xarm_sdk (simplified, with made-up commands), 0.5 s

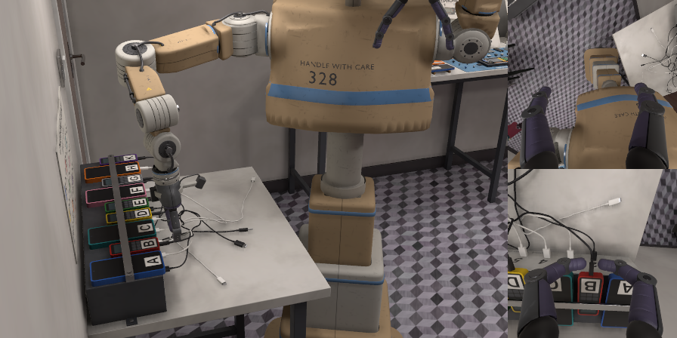R 382 -387 125, -2 4 -100, 90 44 0, 15, tips 0 -17 131, 0 15 130. L 255 125 559, 0 0 -100, 0 -100 0, 126, tips 0 75 146, 0 -74 147. Base. Camera 1510 -17 870, -89 -14 -44, -15 99 -2
right.set_servo_cartesian([382.4, -387.2, 124.8, 179.9, -2.4, 116.2])
right.set_gripper_position(103)
right.move_thumb(0.0, -16.5, 130.5)
right.move_index(0.0, 15.3, 130.4)
left.set_servo_cartesian([254.9, 125.1, 559.2, 180.0, 0.1, 0.0])
left.set_gripper_position(850)
left.move_thumb(0.0, 74.6, 146.0)
left.move_index(0.0, -74.0, 146.6)
base.move(0.0, 0.0, 0.0)

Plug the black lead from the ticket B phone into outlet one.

right.set_servo_cartesian([336.8, -354.0, 118.0, 179.9, -1.3, 149.8])
right.set_gripper_position(94)
right.move_thumb(0.0, -15.9, 129.7)
right.move_index(0.0, 15.8, 130.7)
left.set_servo_cartesian([255.2, 124.3, 559.2, 180.0, 0.2, 0.0])
